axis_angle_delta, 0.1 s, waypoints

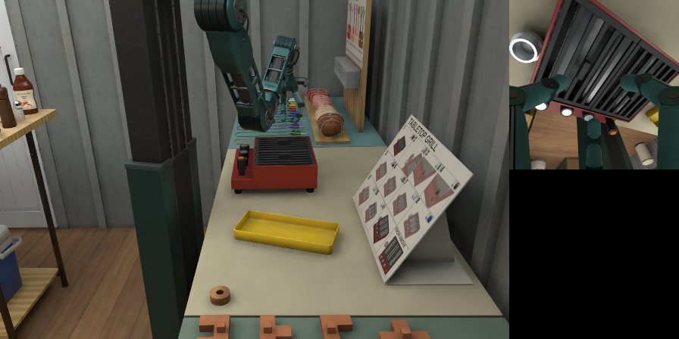R 148 373 189, 3 -20 -98, 25 -95 21, 71, tips 0 -44 152, 38 22 153, -38 22 153. Base. Camera 473 -1065 627, -27 88 -39, 96 28 -3

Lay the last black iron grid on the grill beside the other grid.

done
